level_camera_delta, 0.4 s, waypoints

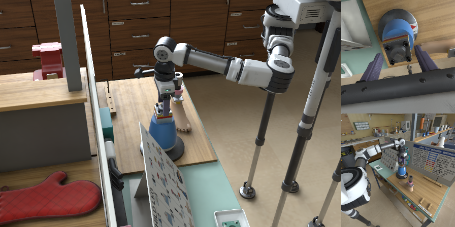R -2 848 1121, -1 100 1, -23 -1 97, 68. Base. Camera 1865, 2 62 79, 100 -3 0

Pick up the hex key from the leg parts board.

R467456545500496500488
